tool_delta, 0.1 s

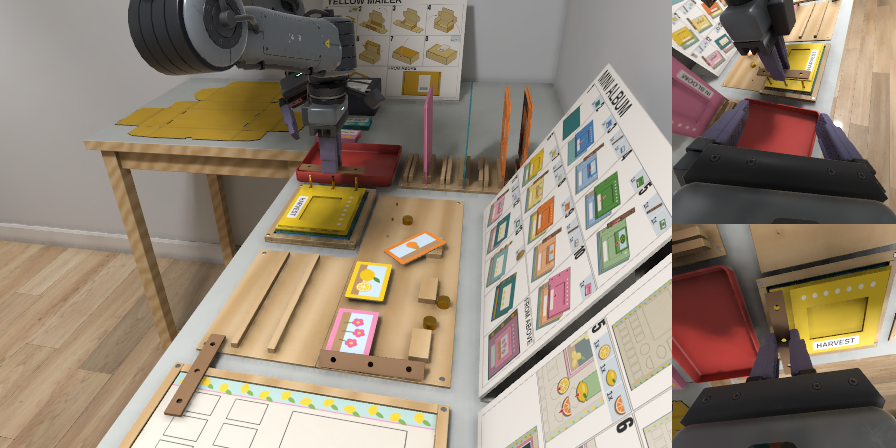R -29 394 872, 0 100 0, -24 0 -97, 19. L -60 357 1003, 23 55 -80, -91 40 2, 94. Base. Camera 463, -3 52 86, 100 5 0

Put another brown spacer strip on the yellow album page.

R500501504500500500494 L500500500 B500500500
